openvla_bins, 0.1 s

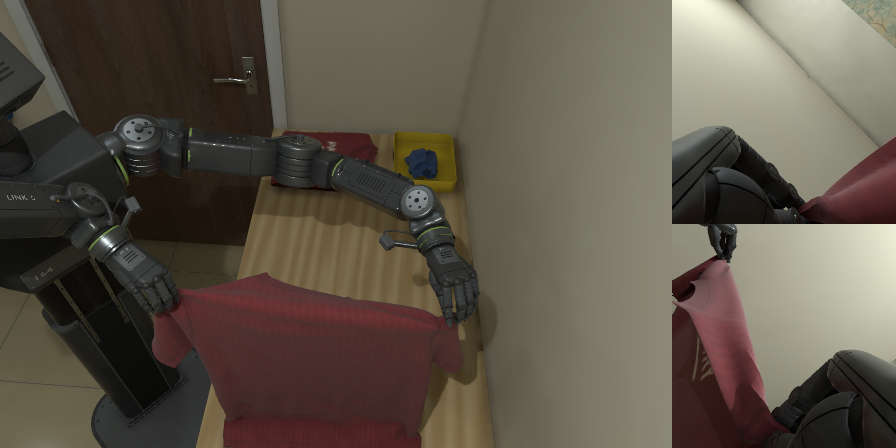R -276 125 864, 28 77 58, 76 19 -62, 0, tips 12 33 105, 19 42 106, 3 41 106, -11 39 103, -23 40 92. L 187 154 843, 16 98 9, -17 -6 98, 0, tips 13 -30 106, 18 -42 105, 3 -39 106, -10 -38 103, -23 -40 92. Base. Camera 1265, 1 -65 -76

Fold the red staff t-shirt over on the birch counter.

128 132 133 129 126 128 0 128 128 128 128 128 128 128 128 128 128 128 128 128 128 128 128 132 133 130 127 129 0 128 128 128 128 128 128 128 128 128 128 128 128 128 128 128 128 128 128
